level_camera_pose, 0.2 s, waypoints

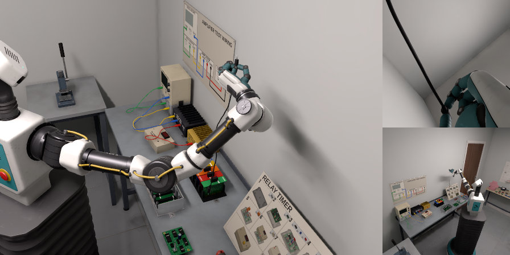R 157 505 1063, 26 -43 87, -96 1 30, 2, tips 17 35 106, 19 58 108, 6 45 63, -10 43 56, -22 41 51. Base. Camera 1207, 2 58 81, 100 -3 0
R539626516526457587404501530002t500500500i500500500m500500500r500500500l500500500 B500500500

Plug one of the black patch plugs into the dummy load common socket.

R539624515527456586405500530001t500506497i501493496m500500501r500499501
